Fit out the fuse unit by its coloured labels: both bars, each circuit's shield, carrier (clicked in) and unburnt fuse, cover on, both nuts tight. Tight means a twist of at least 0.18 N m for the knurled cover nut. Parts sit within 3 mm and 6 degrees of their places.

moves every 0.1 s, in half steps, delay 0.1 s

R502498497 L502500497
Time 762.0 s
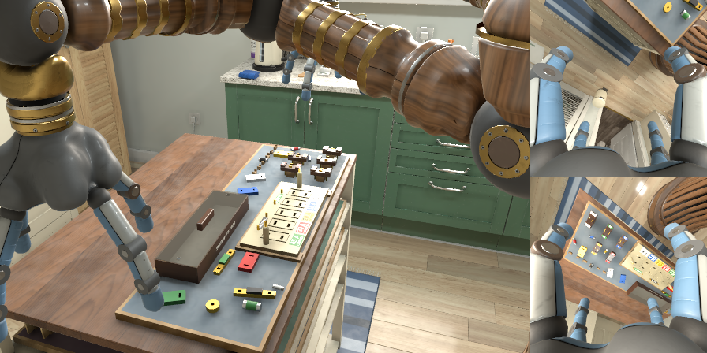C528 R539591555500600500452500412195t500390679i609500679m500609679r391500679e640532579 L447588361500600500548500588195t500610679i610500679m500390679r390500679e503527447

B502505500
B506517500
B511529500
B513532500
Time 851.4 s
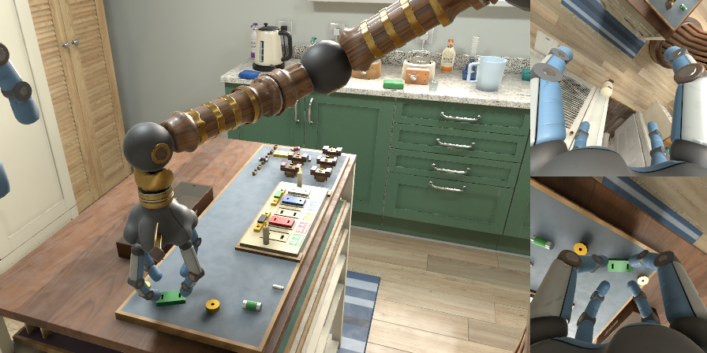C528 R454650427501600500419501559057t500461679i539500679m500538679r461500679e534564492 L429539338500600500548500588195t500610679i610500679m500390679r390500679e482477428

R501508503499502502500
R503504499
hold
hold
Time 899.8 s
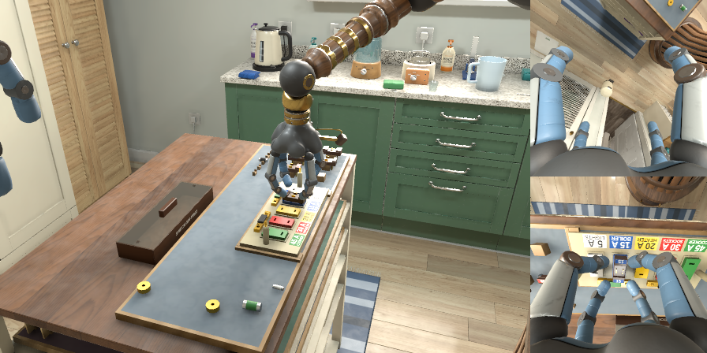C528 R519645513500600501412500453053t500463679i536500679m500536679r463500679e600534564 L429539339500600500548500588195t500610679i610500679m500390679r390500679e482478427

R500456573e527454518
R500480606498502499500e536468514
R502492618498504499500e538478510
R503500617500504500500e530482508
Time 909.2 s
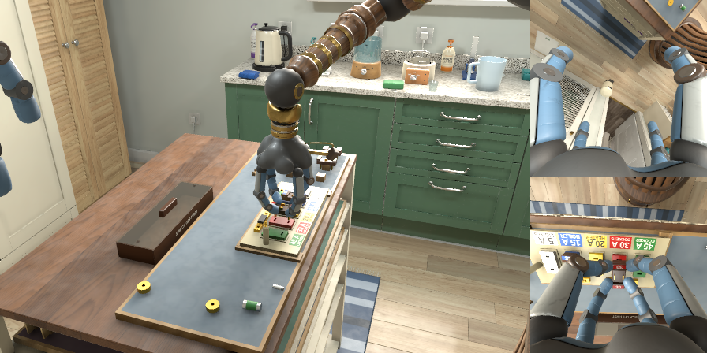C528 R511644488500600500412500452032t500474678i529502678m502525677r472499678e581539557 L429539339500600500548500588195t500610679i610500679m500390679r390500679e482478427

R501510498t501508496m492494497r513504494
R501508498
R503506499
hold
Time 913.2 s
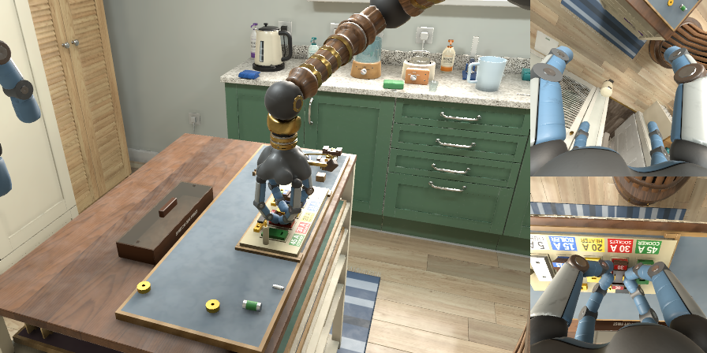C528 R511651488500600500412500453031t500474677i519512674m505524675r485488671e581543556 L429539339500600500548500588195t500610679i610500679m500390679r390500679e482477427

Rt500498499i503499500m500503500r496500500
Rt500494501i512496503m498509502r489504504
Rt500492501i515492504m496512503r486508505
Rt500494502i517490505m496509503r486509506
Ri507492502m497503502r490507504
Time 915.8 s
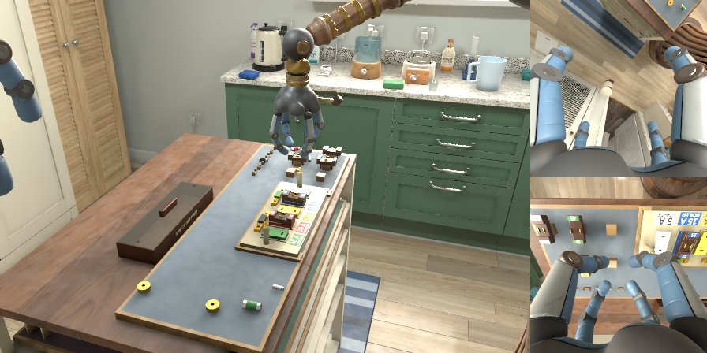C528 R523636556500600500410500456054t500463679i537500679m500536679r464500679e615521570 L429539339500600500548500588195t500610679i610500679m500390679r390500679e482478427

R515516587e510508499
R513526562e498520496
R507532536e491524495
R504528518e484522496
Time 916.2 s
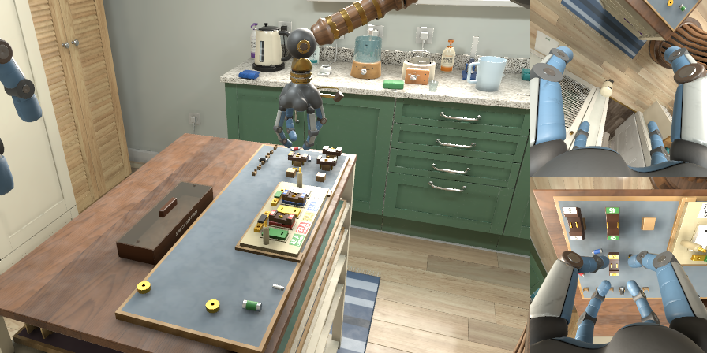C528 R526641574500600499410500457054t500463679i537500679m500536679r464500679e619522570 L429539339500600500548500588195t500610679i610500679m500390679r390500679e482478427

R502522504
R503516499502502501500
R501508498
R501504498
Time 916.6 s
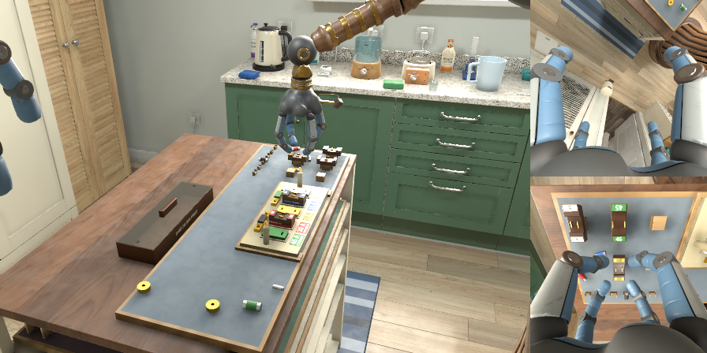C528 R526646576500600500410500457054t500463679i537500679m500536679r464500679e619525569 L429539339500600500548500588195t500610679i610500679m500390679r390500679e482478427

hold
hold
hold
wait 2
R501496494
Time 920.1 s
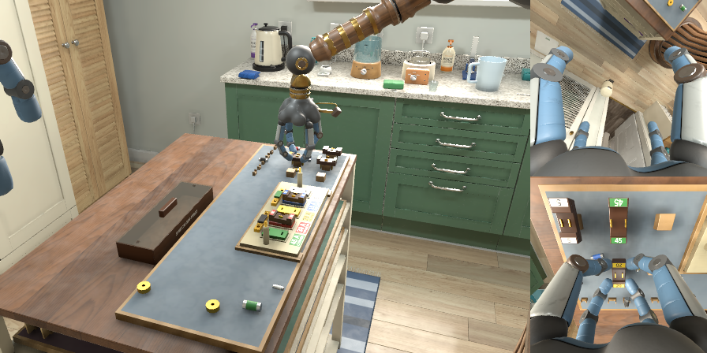C528 R525652576500600500410500457041t500471680i531500680m500531679r470500679e617530568 L429539339500600500548500588195t500610679i610500679m500390679r390500679e482478427

Rt500509495i486499493m500487494r513500494
Rm499488495
Rt500508496r511501495
Ri488497495
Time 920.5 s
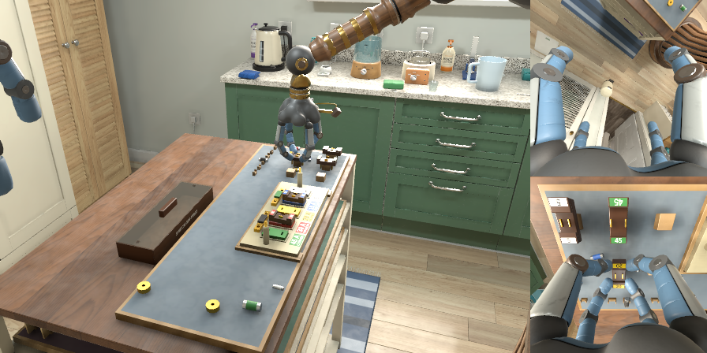C528 R525652576500600500410500457036t500473678i529501678m501529678r472499678e617530568 L429539339500600500548500588195t500610679i610500679m500390679r390500679e482478427

Rr510502495
hold
R501490498
R501478498
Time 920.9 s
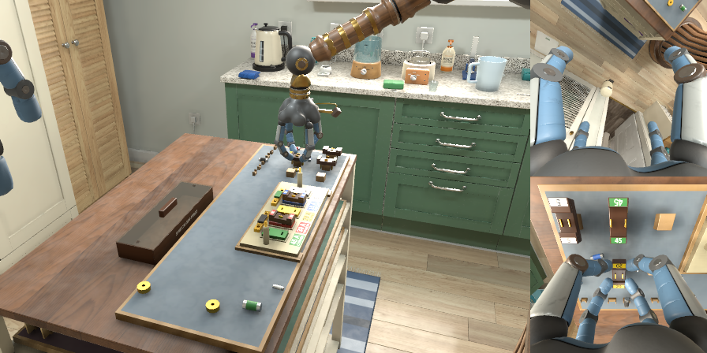C528 R525652576500600500410500457036t500473678i529501678m501529678r472499677e617530568 L429539339500600500548500588195t500610679i610500679m500390679r390500679e482478427

R500458496e496470507
R502432492i488496495r510503496
R498418471
R495420433
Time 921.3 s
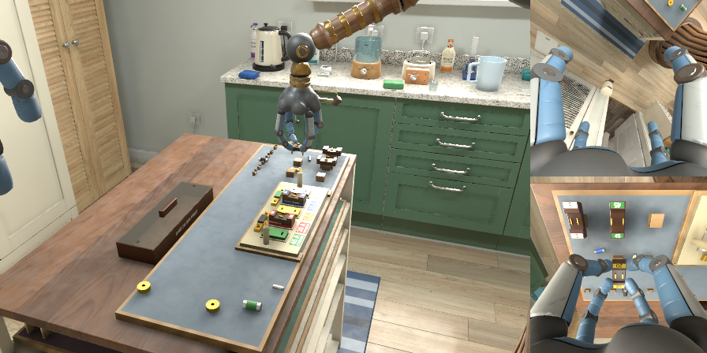C528 R525641575499600500410500457036t500473678i529501678m501529678r472500678e618524569 L429539339500600500548500588195t500610679i610500679m500390679r390500679e482477427

R489440397e484470505
R484470378e463490500
R483492368e452508496
R484500369i487495494m497489495e451520493
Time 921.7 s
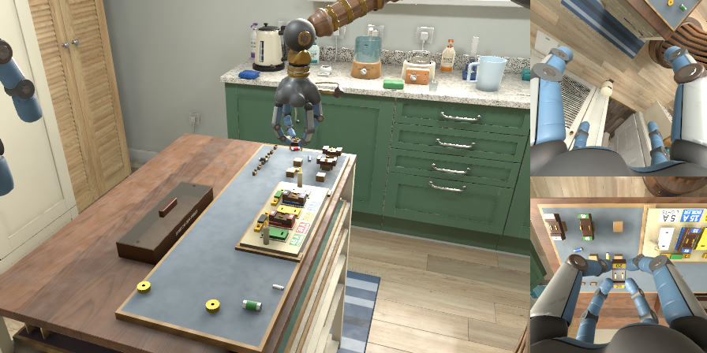C528 R522631553499600501410500457037t500473678i529501678m501529678r472500678e617517570 L429539339500600500548500588195t500610679i610500679m500390679r390500679e482478427

R484498369e443520491
R487498369e438524488
R487500369e434532483
R485506372e427534479
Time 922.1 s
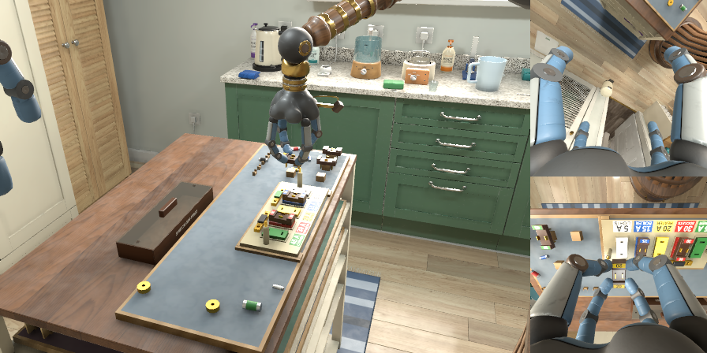C528 R518631525500600501410500457037t500472678i529500678m501529678r472500678e607520569 L429539339500600500548500588195t500610679i610500679m500390679r390500679e482478427

R486516386
R491532410498498499500
R495540440
R498542467
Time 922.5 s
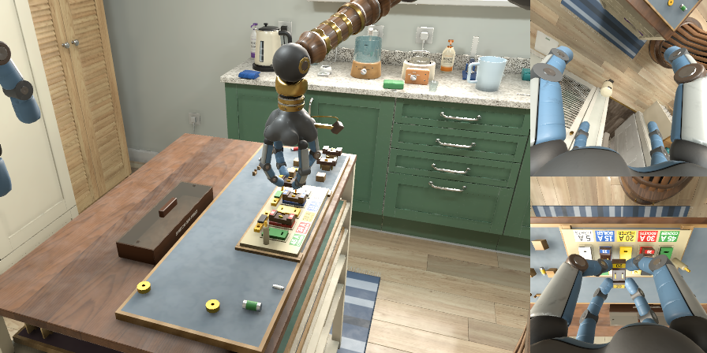C528 R515636503500600500410500456037t500472678i529500678m501529678r472500678e593529565 L429539339500600500548500588195t500610679i610500679m500390679r390500679e482478427

R500534484
R501522494
R502514497
R501508498i487494494m496490495r510504495
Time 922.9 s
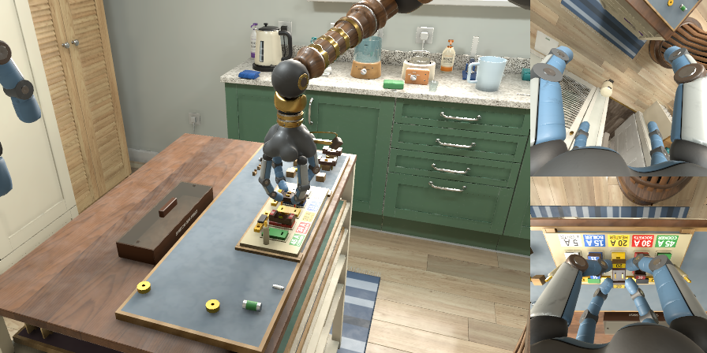C528 R515643500500600500410500456037t500472678i529500678m501529678r472500678e590535562 L429539339500600500548500588195t500610679i610500679m500390679r390500679e482478427

hold
hold
R503498499
hold
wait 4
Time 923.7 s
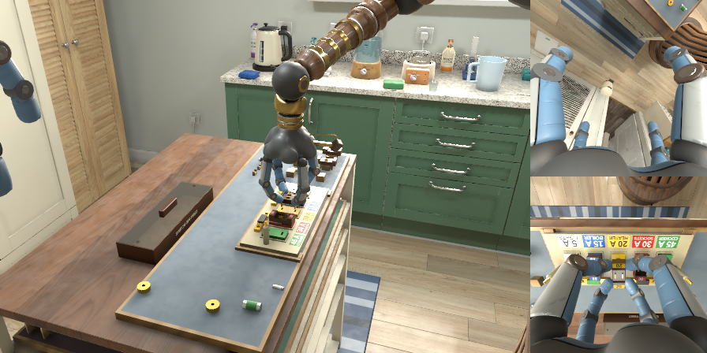C528 R515644500500600500410500456037t500472678i529500678m501529677r472500678e590536562 L429539339500600500548500588195t500610679i610500679m500390679r390500679e482478427

R502500501
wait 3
Rt501508497i487494494m495490496
hold
hold
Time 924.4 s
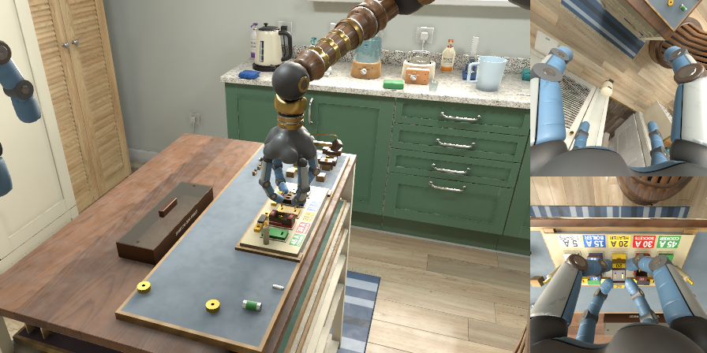C528 R515644501500600500410500456037t500472678i529500678m501529677r472500678e591536562 L429539339500600500548500588195t500610679i610500679m500390679r390500679e482478427

R501500498500504500500
R501504498500506500500
R503506499e493502496
R504508498500502500500
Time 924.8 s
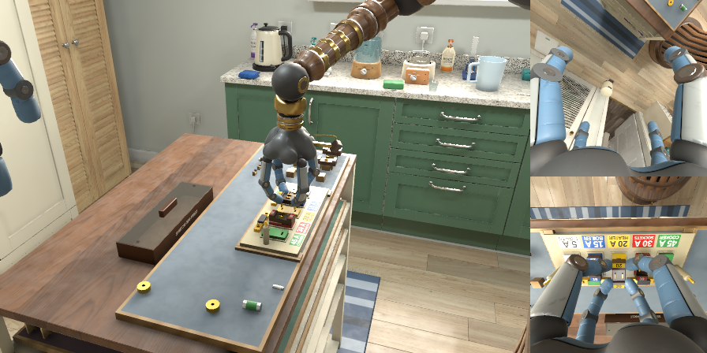C528 R515645501500600500409500458037t500472679i529500678m501529678r472500678e591536561 L429539339500600500548500588195t500610679i610500679m500390679r390500679e482478427

R502508497
R502506497
R501502498
R501500498
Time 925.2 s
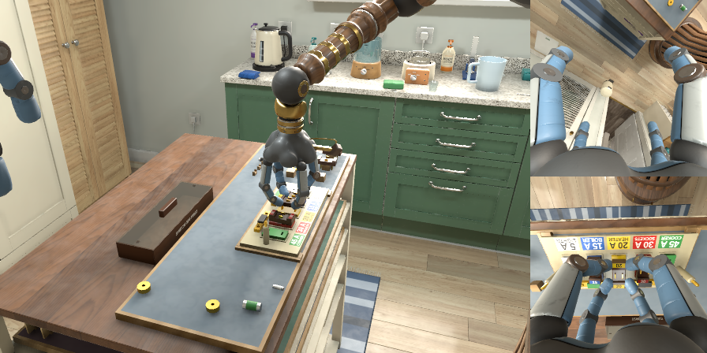C528 R515647501500600500409500459037t500472679i529500678m501529678r472500678e590537561 L429539339500600500548500588195t500610679i610500679m500390679r390500679e482477427

hold
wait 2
Rt501509496i487493494m494490496r510504496
hold
hold
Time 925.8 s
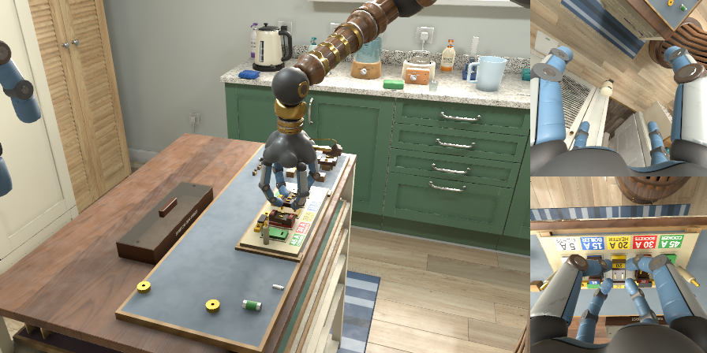C528 R515647501500600500409500459037t500472679i529500678m501529678r472500678e590537561 L429539339500600500548500588195t500610679i610500679m500390679r390500679e482477427

R501506498t501515492i478493489m495480490r520504490
R501512498t501524486i466494479m496468481r532503480
R504516498t501526484i463494476m496466478r535504478
R503520499t501526484m495467479
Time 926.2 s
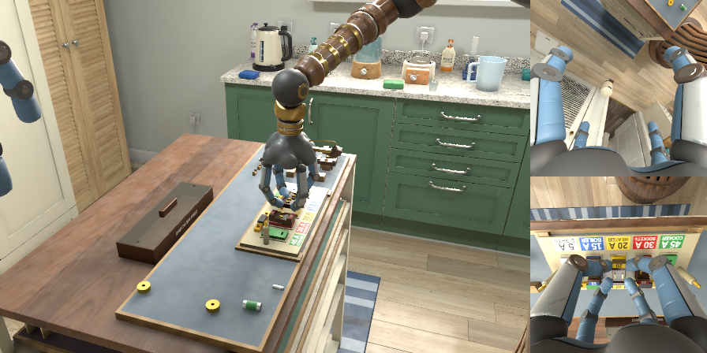C528 R515649500500600500409500459031t500474677i527502677m503525676r477496675e590538561 L429539339500600500548500588195t500610679i610500679m500390679r390500679e482477427

R500522500t501525485i465491477m492470481r529509482
R501522498t501523486i466487477r525512484
R501526498i466496479m495470481r526506482
R501528498
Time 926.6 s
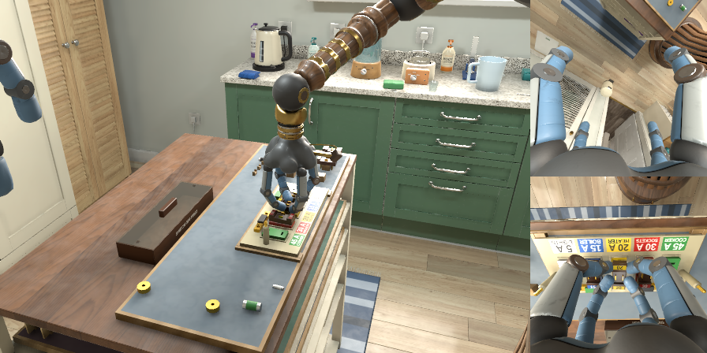C528 R515651501500600500409500459028t500475676i525505676m505523675r481493673e590540560 L429539339500600500548500588195t500610679i610500679m500390679r390500679e482478427

R501522498
R504518498
R504512498
R504506498
R504500498
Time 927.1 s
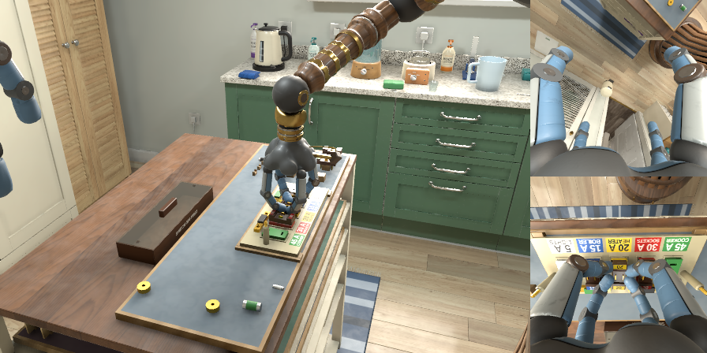C528 R515652501500600500409500458027t500476676i522508675m506522674r482492673e590540560 L429539339500600500548500588195t500610679i610500679m500390679r390500679e482478427

R502496497
R502496497i473491482r524508484
hold
R504496498
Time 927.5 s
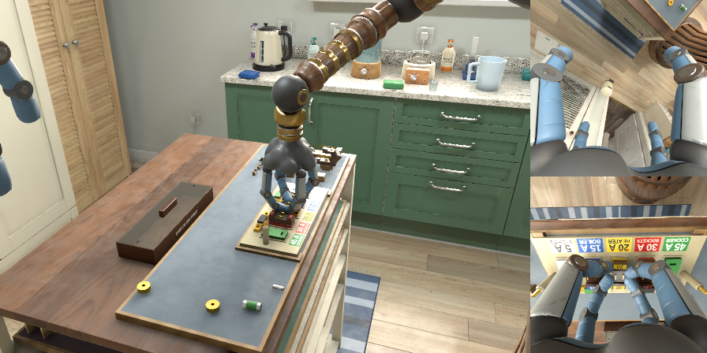C528 R515651501500600500409500458027t500476676i520510674m507522674r483492673e591540560 L429539339500600500548500588195t500610679i610500679m500390679r390500679e482477427

hold
Ri474489483m493471481
hold
Rt500517491i480495488m496477487r518504488
Rt500506497i493497496m498492496r506502496
Rt500499500i501500500m500501500r499500500
Rt500499500m500501500r498501501
Rt500499499i502499500m500502500r497501501
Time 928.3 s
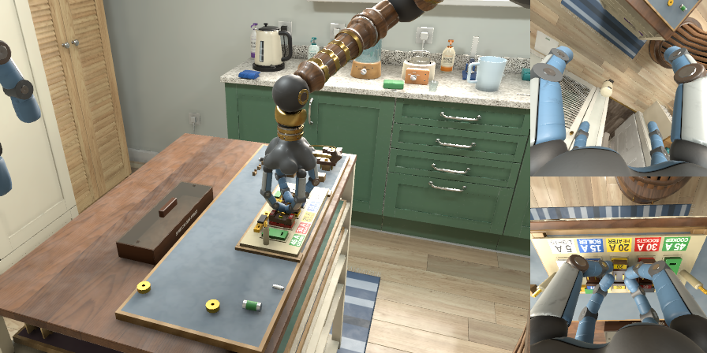C528 R515651501500600500409500459029t500475677i520511674m507523675r483492672e591540560 L429539339500600500548500588195t500610679i610500679m500390679r390500679e482477427

Rt500498499i503499500m500502500r496500501
Rt500497499i504499500m500503500r495500500
Rt500497500i505498500m499504500
Rr498500500
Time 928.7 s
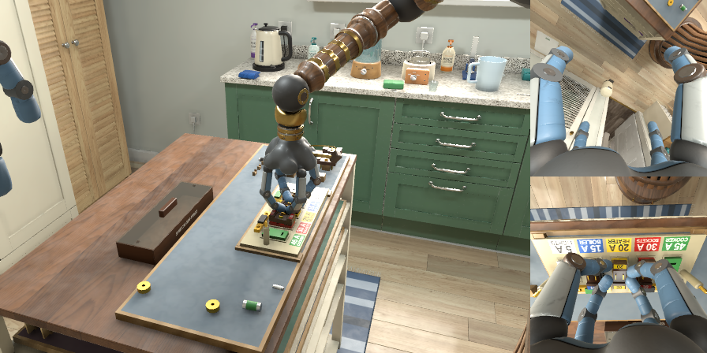C528 R515651500500600500409500459035t500471676i524511674m507526675r479492673e591540560 L429539339500600500548500588195t500610679i610500679m500390679r390500679e482477427

Rt500501500i501499500m499500500
Rt500501500i501500501m500499500r499500501
Rt500498501i504496503m497503502r493504503
Ri505495503
Rr494504503
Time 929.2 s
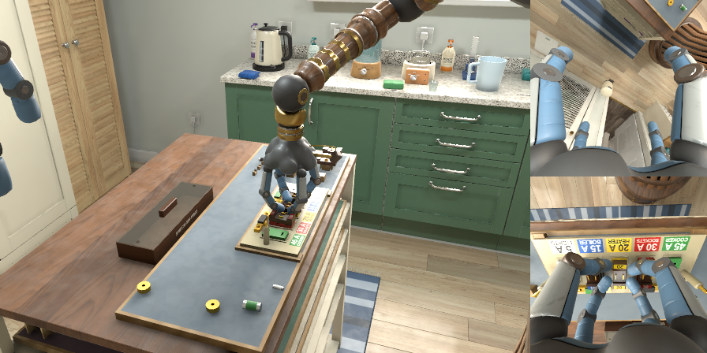C528 R515651501500600500409500459039t500470677i528508676m505529676r475494674e591540560 L429539339500600500548500588195t500610679i610500679m500390679r390500679e482477427

Rt500499501r496502502
R501498498t500497501i504498501m499504501r493502502
R501486498t500496501i505497501m498505502r491503503e490488501
R500470500i505497501m497505502r489503503
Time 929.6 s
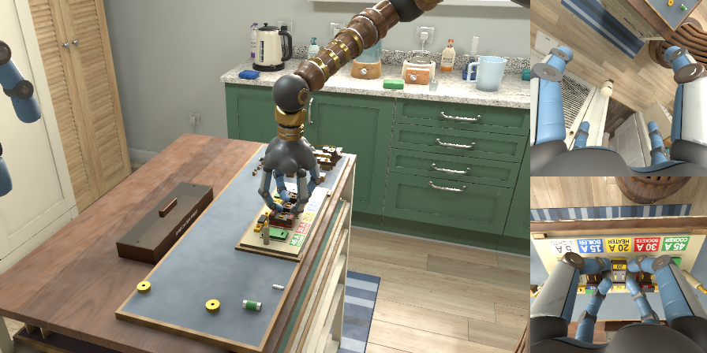C528 R515651500500600500409500459045t500467678i532504677m503532677r470498677e591540560 L429539339500600500548500588195t500610679i610500679m500390679r390500679e482477427

R502444504i503497501r494502502
R510428515t500499501i502498501m499502501r499501501
R527444550r501500500
R543470586e568456530
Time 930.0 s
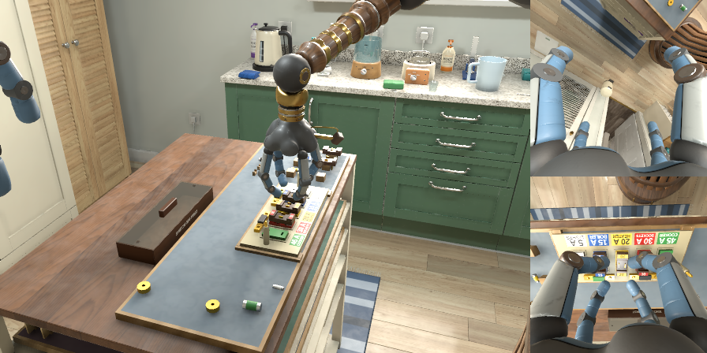C528 R516639503500600500409500459052t500464679i536501679m500536679r462500679e592533563 L429539339500600500548500588195t500610679i610500679m500390679r390500679e482477427

R551488609500500500500e581456527
R554496611500498500500e580464520
R553500610e579470515
R551500609e570472510
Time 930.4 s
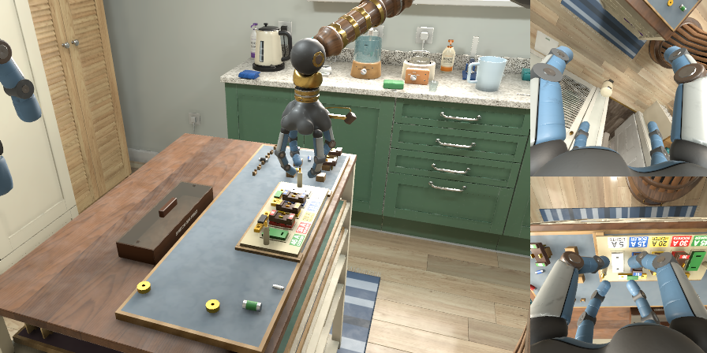C528 R527637526500600500409500458052t500464679i536500679m500536679r463500679e610524569 L429539339500600500548500588195t500610679i610500679m500390679r390500679e482477427

R551498609e565470507
R553498606
R549498604
R548502598
